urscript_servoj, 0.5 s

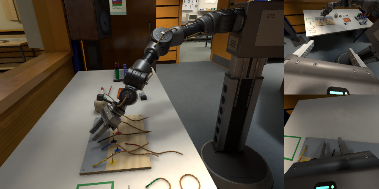R joints 70 64 -111 47 -25 -22 -38, 521 -861 52, 34 -68 -65, -89 -45 0, 40. L joints 101 32 -74 86 -62 46 -120, 540 59 457, -21 -82 -53, -96 28 -7, 110. Torso joints 776. Camera 1092 -618 492, -91 -7 -42, -6 100 -2
servoj([1.2150, 1.1224, -1.9313, 0.8147, -0.4341, -0.3775, -0.6592]) # right
rq_move(162) # right
servoj([1.7703, 0.5574, -1.2925, 1.4928, -1.0815, 0.8075, -2.0865]) # left
rq_move(0) # left
set_torso([0.776])

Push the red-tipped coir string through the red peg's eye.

servoj([1.3825, 1.2237, -1.9317, 1.1765, -0.6501, -0.6282, -0.5340]) # right
rq_move(139) # right
servoj([1.7709, 0.5553, -1.2955, 1.4871, -1.0822, 0.8098, -2.0902]) # left
